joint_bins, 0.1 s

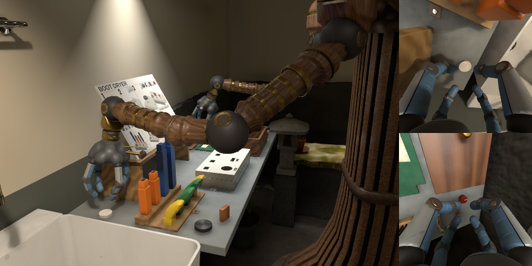R joints 75 51 -82 98 34 -80 69, 741 -540 89, 43 -19 -88, 51 -75 41, 37, tips 0 -29 179, 28 0 179, 0 29 179, -28 0 179. L joints 48 60 -74 77 45 -93 -9, 808 425 88, 13 16 -98, -86 51 -4, 60, tips 0 40 179, 40 0 179, 0 -39 179, -39 0 179. Torso joints 400. Base. Camera 237 1239 555, 27 -92 -28, -96 -27 -3

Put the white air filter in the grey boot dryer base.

128 128 128 127 128 129 128 50 128 128 128 128 128 128 128 128 128 128 128 128 128 128 128 127 128 128 128 78 128 128 128 128 128 128 128 128 128 128 128 128 128 128 128 128
